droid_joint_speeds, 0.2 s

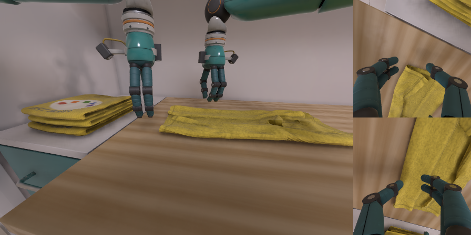R joints 109 48 -70 78 90 -92 -141, 593 -112 68, -1 1 -100, -97 -25 1, 36, tips 0 -27 145, 12 26 146, -12 26 146. L joints 107 52 -68 107 -88 93 88, 464 74 68, -3 0 -100, 99 14 -3, 57, tips 0 38 145, 12 -37 147, -12 -37 147. Torso joints 371. Base. Head 0 22. Camera 186 0 151, 93 0 -38, 0 -100 0

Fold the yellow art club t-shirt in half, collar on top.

[0.03, -0.03, 0.03, -0.01, 0.01, -0.04, 0.54, 0.70, 0.000, 0.000, 0.000, 0.000, 0.000, 0.000, 0.000, 0.000, 0.000, 0.04, 0.00, 0.02, 0.06, 0.00, 0.01, 0.39, 0.54, 0.000, 0.000, 0.000, 0.000, 0.000, 0.000, 0.000, 0.000, 0.000, 0.000, 0.000, 0.000, 0.00, 0.00, 0.00]
